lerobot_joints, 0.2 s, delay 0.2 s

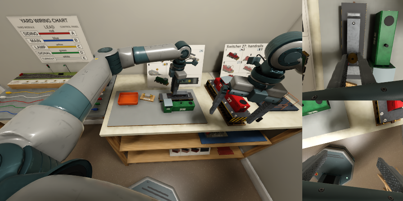R joints 99 44 -84 124 -77 97 -100, 486 -193 193, 0 0 -100, 0 -100 0, 128. L joints 87 19 -86 81 87 -93 5, 676 64 87, 0 0 -100, -84 -54 0, 25. Torso joints 635. Camera 131 26 560, 65 23 -73, 33 -94 0
{"right_j1.pos": 99.3, "right_j2.pos": 44.3, "right_j3.pos": -83.7, "right_j4.pos": 123.6, "right_j5.pos": -77.4, "right_j6.pos": 96.9, "right_j7.pos": -99.6, "right_grip.pos": 100, "left_j1.pos": 87.5, "left_j2.pos": 18.8, "left_j3.pos": -86.0, "left_j4.pos": 81.0, "left_j5.pos": 87.1, "left_j6.pos": -92.6, "left_j7.pos": 4.5, "left_grip.pos": 19, "t1.pos": 634.6}

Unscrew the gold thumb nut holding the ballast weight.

{"right_j1.pos": 99.0, "right_j2.pos": 44.4, "right_j3.pos": -83.9, "right_j4.pos": 123.7, "right_j5.pos": -77.8, "right_j6.pos": 96.7, "right_j7.pos": -99.6, "right_grip.pos": 100, "left_j1.pos": 86.4, "left_j2.pos": 18.6, "left_j3.pos": -84.6, "left_j4.pos": 81.0, "left_j5.pos": 85.4, "left_j6.pos": -93.6, "left_j7.pos": 67.0, "left_grip.pos": 0, "t1.pos": 637.1}
